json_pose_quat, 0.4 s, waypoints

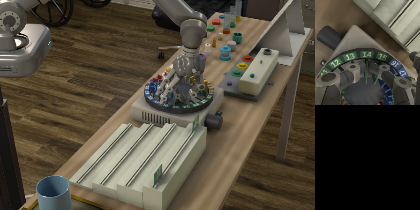R 669 46 134, -8 -3 -100, -96 -25 8, 3, tips 0 -15 175, 30 95 176, 0 12 178, -30 99 175. Base. Camera 678 -1537 1104, -6 84 -54, 100 7 0
{"arm": {"position": [0.669, 0.046, 0.134], "rotation": [0.033, 0.790, -0.611, -0.022], "gripper": 0.003, "thumb": [0.000, -0.015, 0.175], "index": [0.030, 0.095, 0.176], "middle": [0.000, 0.012, 0.178], "ring": [-0.030, 0.099, 0.175]}, "base": [0.000, 0.000, 0.000]}

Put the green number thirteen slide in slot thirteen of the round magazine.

{"arm": {"position": [0.669, 0.046, 0.136], "gripper": 0.007, "thumb": [0.000, -0.016, 0.175], "index": [0.030, 0.117, 0.163], "middle": [0.000, 0.014, 0.178], "ring": [-0.030, 0.117, 0.163]}}
